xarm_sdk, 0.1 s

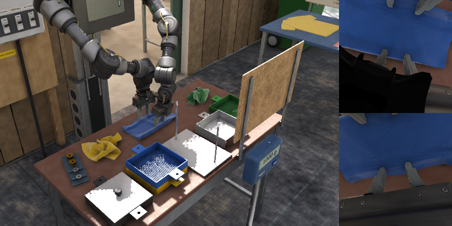R 362 9 29, 0 0 -100, 5 -100 0, 44. L 467 17 36, -25 -1 -97, -5 100 0, 37. Base. Camera 1512 -998 1049, -58 60 -55, 72 70 1
right.set_servo_cartesian([361.8, 8.9, 29.3, 179.7, 0.1, 3.1])
right.set_gripper_position(344)
left.set_servo_cartesian([466.6, 17.1, 35.7, 179.9, -14.6, -177.2])
left.set_gripper_position(287)
base.move(0.0, 0.0, 0.0)

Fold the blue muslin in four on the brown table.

right.set_servo_cartesian([361.8, 9.9, 27.3, 179.7, 0.0, 3.1])
left.set_servo_cartesian([466.5, 17.1, 33.6, 179.8, -14.6, -177.1])
